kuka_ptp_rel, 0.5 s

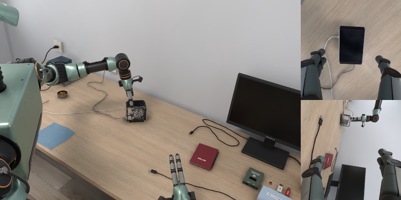R joints 26 -3 61 88 -80 -106, 588 17 146, 15 99 -1, -22 5 97, 126, tips 0 -75 146, 12 74 147, -12 74 147. L joints 10 61 86 62 -87 84, 488 564 123, 20 -1 -98, -4 -100 0, 123, tips 0 70 146, 12 -70 147, -12 -70 147. Torso joints 662. Camera 318 -655 915, 19 82 -54, 98 -19 5

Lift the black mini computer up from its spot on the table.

L: PTP_REL {A1 -0.96, A2 -3.48, A3 -2.65, A4 -3.21, A5 2.59, A6 -2.14}
L: GRIP(110.0)
L: SET_thumb({thumb_x 0.0, thumb_y -3.6, thumb_z -1.4})
L: SET_index({index_x 0.0, index_y 6.7, index_z -1.0})
L: SET_middle({middle_x 0.0, middle_y 6.7, middle_z -1.0})
